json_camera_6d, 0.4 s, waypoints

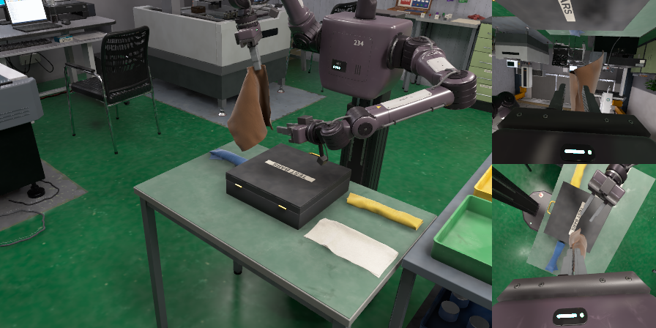R 37 -308 1298, 24 87 42, -22 47 -85, 2. L 125 -114 1316, -59 -16 79, -79 29 -53, 32. Base. Camera 797, 1 -88 -48
{"right": {"position": [0.037, -0.308, 1.298], "rotation": [0.946, -0.115, -0.303, -0.217, 0.471, -0.855], "gripper": 0.002}, "left": {"position": [0.125, -0.114, 1.316], "rotation": [0.139, 0.944, 0.300, -0.795, 0.287, -0.535], "gripper": 0.032}, "base": [0.000, 0.000, 0.000]}

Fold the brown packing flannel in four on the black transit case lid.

{"right": {"position": [0.036, -0.308, 1.298], "rotation": [0.946, -0.116, -0.302, -0.215, 0.471, -0.855], "gripper": 0.000}, "left": {"position": [0.105, -0.122, 1.337], "rotation": [0.139, 0.944, 0.300, -0.795, 0.287, -0.535], "gripper": 0.032}, "base": [0.000, 0.000, 0.000]}
